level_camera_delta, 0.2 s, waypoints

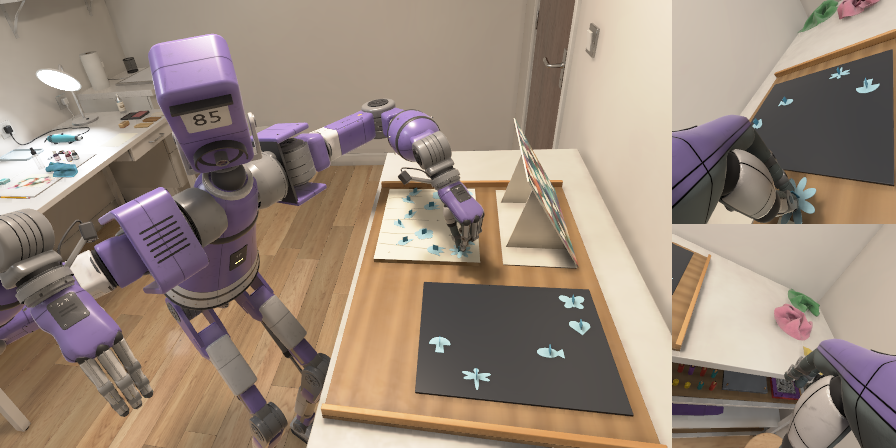R -359 471 399, 0 100 0, 75 0 -67, 96, tips 15 -12 123, 21 106 124, 4 106 125, -13 107 122. L 204 626 805, 3 100 -7, -50 8 86, 0, tips 15 -40 125, 17 -52 125, 7 -44 65, -11 -42 58. Camera 1587, -7 55 83, 99 13 0

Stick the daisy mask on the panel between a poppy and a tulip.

R500500500500500500500 L495500560501522501500t501494498i501506498m500500501r500500500
